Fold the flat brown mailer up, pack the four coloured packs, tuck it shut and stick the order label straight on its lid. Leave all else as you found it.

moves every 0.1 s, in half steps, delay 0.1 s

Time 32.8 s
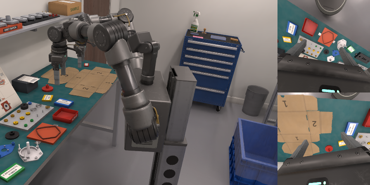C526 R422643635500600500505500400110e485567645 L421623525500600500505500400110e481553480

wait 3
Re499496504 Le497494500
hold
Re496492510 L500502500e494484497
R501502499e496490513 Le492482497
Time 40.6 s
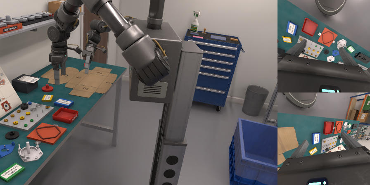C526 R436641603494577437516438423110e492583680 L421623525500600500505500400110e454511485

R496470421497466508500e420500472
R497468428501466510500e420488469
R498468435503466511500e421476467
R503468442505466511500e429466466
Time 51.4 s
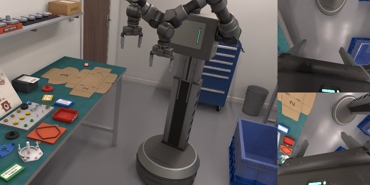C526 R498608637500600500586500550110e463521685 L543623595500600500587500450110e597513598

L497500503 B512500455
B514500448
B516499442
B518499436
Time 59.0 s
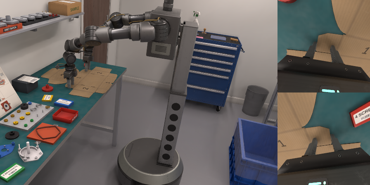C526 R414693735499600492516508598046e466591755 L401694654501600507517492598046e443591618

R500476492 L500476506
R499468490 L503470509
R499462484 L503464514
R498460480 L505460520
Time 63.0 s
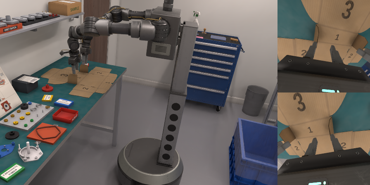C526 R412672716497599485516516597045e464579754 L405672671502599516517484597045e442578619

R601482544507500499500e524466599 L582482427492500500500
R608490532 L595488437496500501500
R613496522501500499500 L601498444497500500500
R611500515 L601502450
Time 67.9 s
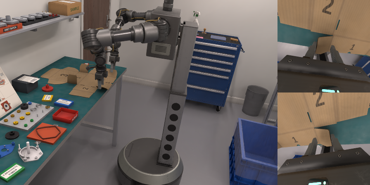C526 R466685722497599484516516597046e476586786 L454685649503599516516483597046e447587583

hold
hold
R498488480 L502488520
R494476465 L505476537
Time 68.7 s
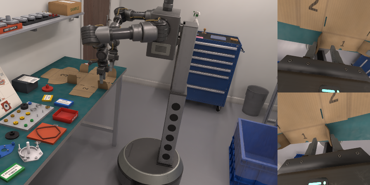C526 R464679711497598482516518597045e472583779 L456679659503598518516482597045e444584591

R492508452474500505500 L510508548526500495500
R492518455472500505500 L509516544528500495500
R494524462472500505500 L506526538528500495500
R495528469476500504500e524546524 L505530531527500496500e519544471
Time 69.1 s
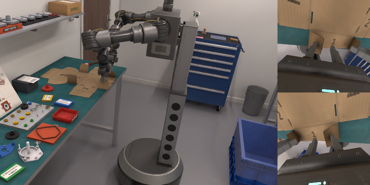C526 R463681702494594465515535592045e474589781 L458681668506594534516465592045e445590589

R498534477480500502500e521542516 L502534523520500498500e516540479
R497534483486500503500 L503532517513500499500
R499528490 L503526511507500499500
R500514494 L501514504501500499500
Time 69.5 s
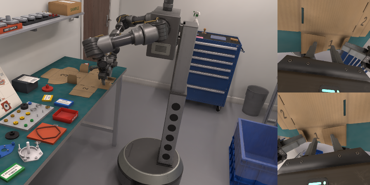C526 R462688697492589454515546587045e478598784 L458688673507589546515454587045e449599585

R500488500507500499500 L500488500493500501500
R501464504516500496500 L499464496483500503500
R502442520526500495500 L496442482474500505500
R506436535534500495500 L495436463467500506500
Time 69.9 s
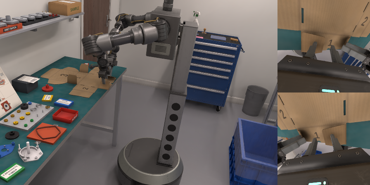C526 R462684698494592460515540590045e476596782 L458684673507592539515460590045e447596588

R506436547537500495500 L492438452462500506500
R506446552537500495500 L488446447463500505500
R499460571527500496500 L476458434473500504500
R490472588517500497500e511452534 L463470422483500503500e505454462
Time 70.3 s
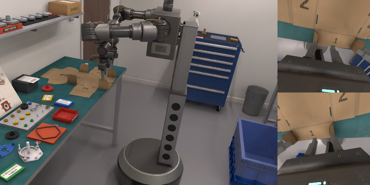C526 R463672707497599483516517597045e470580775 L456672663503599517517483597045e443581596

R484482599510500496500e526464561 L452482413490500501500e513462435
R475488599506500497500e533474566 L445490414494500500500
R467498596504500499500 L436500420496500501500
R459508593 L431508425
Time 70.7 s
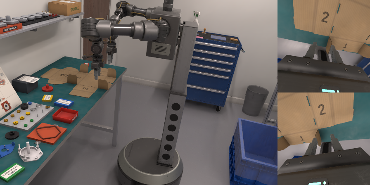C526 R459669727498599489516511598045e474572785 L446669646502599511517489598045e445573586

R452514591503500500500 L426514429497500500500
R450516590 L425516433
R455514580 L432514441
R463512566 L443512449499500501500
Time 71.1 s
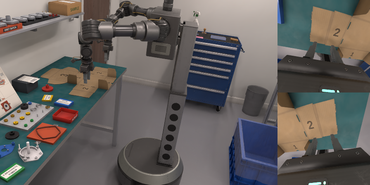C526 R450672746499600491516509598045e481572795 L431672631502600509517491598045e448573576

R474508548503500500500 L458508462
R482506534 L472504474
R491502517 L486502486
hold
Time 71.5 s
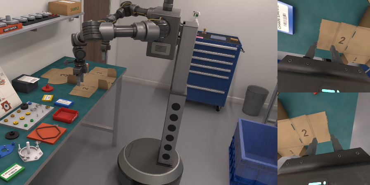C526 R445673755499600492516508598045e483573798 L423673624502600509517491598045e449574573

hold
hold
hold
R499532499 L500532500
R497566497e492538486 L500566500
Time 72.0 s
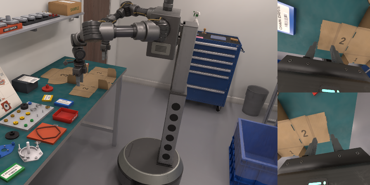C526 R444673755499600492516508598045e483573798 L423674624501600509517491598045e449574573

R499586499 L500586500e492548524
R496580499 L497580500e495546521
R499560499499500501500 L499558501
R503538497 L503538503
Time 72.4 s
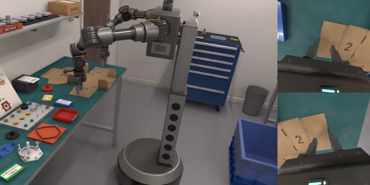C526 R444690754499600492516508598045e481582794 L422690624502600508517491598045e448582576

R500518497 L501518504
R500512497 L503512503
R497506491 L503506509
R497502483 L501502516
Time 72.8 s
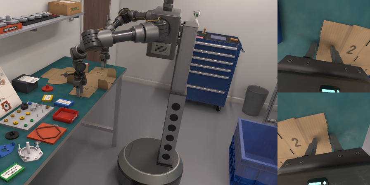C526 R444693754498600491516509598045e480586793 L423694625501600508517491598045e448587578

R497502483 L501502516
hold
R497498494 L501496507
R499492493 L501492507
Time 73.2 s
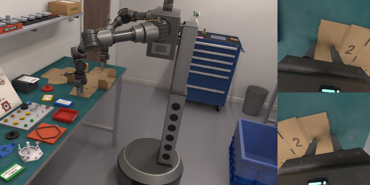C526 R444694752499600492516508598046e479586792 L423694626501600508517492598046e448587579

R499486493 L501486507
R499480493 L501482507
R497476491 L501478510
R497474489 L501474510
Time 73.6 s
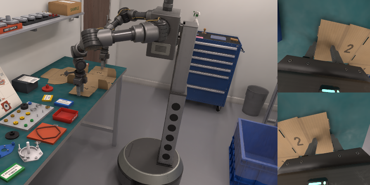C526 R444691752499600492516508598046e480585792 L423691626501600507517492598046e448586579

R497470486 L501468516
R498466480 L502464520
R495462474 L504462527
R495462469 L505462531503500500500
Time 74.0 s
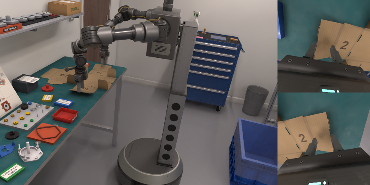C526 R443685751499600492516508598046e479581792 L423685628501600507516493598046e448582579

R494462462 L506464538
R494466456 L506468544
R491474453 L506474547
R492480457 L508480543
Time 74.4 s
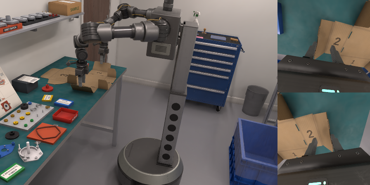C526 R442677744498600493516508598046e477577790 L424677635501600507516493598046e446578581

R497488489493500501500 L501488510507500499500
R504496524490500501500 L495496474511500497500
R509518553487500501500 L491518447514500497500e521506441
R513544560486500503500 L493542440513500499500e522522445
